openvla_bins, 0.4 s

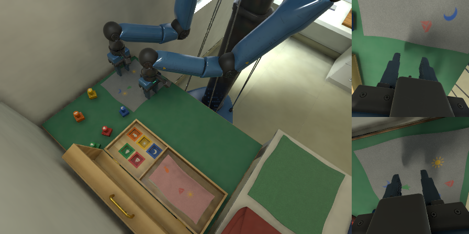R -270 -238 944, -7 49 87, 65 -64 41, 40. L -118 -115 888, -7 47 88, 66 -64 40, 40. Base. Camera 804, 6 -46 -89

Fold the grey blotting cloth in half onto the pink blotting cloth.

116 110 138 131 130 127 108 116 111 138 130 131 126 107 128 128 128
